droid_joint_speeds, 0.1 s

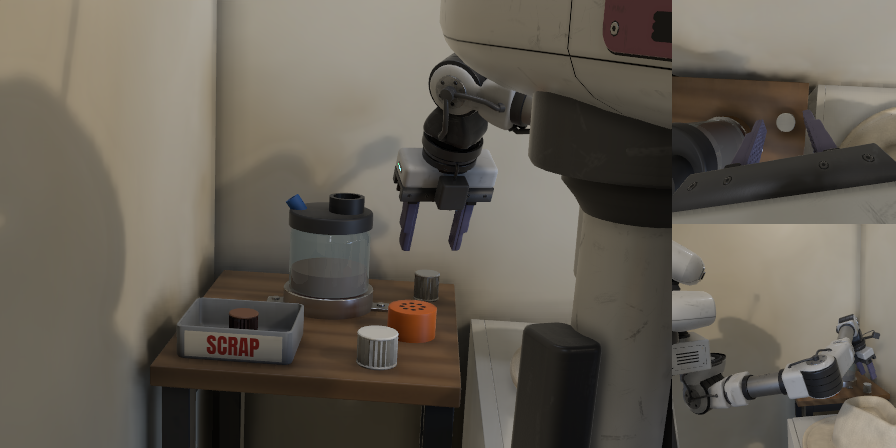R joints 57 102 -76 94 -95 85 47, 844 -89 928, 42 -5 -91, -14 -99 -1, 52. Torso joints 483. Base. Camera -268 428 1221, 92 -32 -22, -32 -95 4

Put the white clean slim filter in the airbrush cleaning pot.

[0.00, -0.07, -0.09, 0.05, -0.08, -0.07, 0.05, 0.55, -0.001, 0.000, 0.000, 0.00]
